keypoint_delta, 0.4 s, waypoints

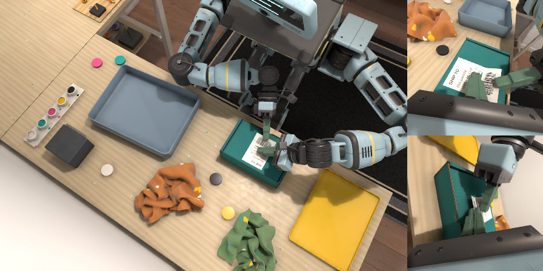R 165 1030 398, -4 49 -87, -28 -84 -46, 0. L 145 1035 346, -72 63 28, 37 1 93, 0. Base. Camera 1124, -5 93 37, 100 5 0

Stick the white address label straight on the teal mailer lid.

R500502499500501501502509505 L502505503503502505499502497 B500500500
